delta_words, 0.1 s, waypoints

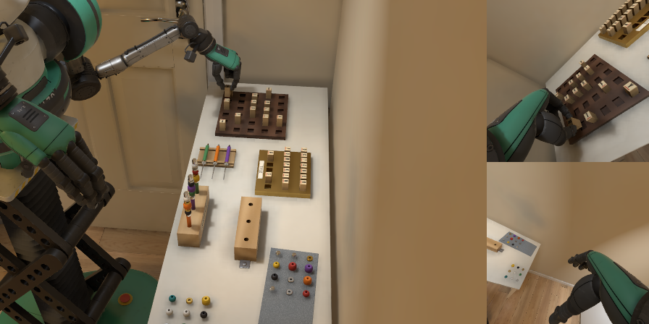R -256 556 591, -1 100 0, 95 1 -31, 96, tips 15 -12 123, 21 106 124, 4 106 125, -13 107 122, -28 104 102. L -49 967 1430, 1 99 11, -100 0 9, 3, tips 15 -33 124, 16 -58 126, 7 -44 67, -9 -40 59, -21 -39 54. Base. Camera 1036, 0 66 75, 100 0 0

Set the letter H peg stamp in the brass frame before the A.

R down 1 tipaway 0t500500500 L up 11 ccw 2 close 3t501485495i501515495m500500498r500500499l500500499 B500501500
